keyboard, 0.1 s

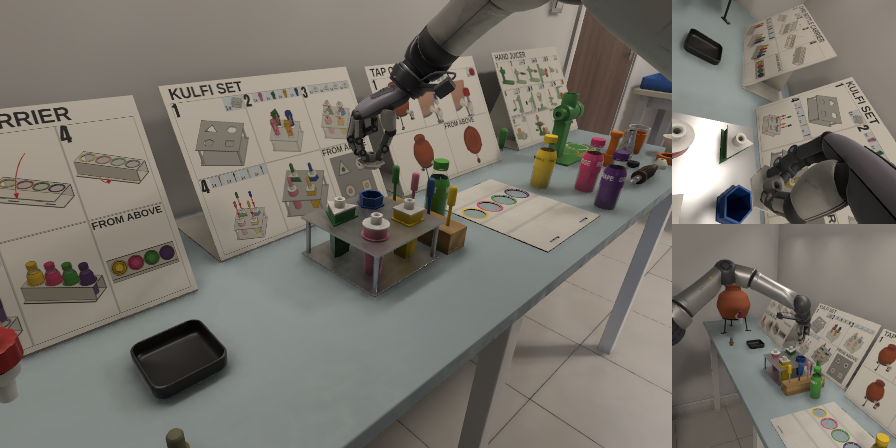R 63 230 702, 0 100 0, -100 0 4, 9, tips 13 26 104, 20 46 105, 6 50 105, -9 36 47. Base. Camera 399, 1 46 89, 100 -2 0

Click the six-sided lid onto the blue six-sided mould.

> s1 x9 B -1 -1 -0.1
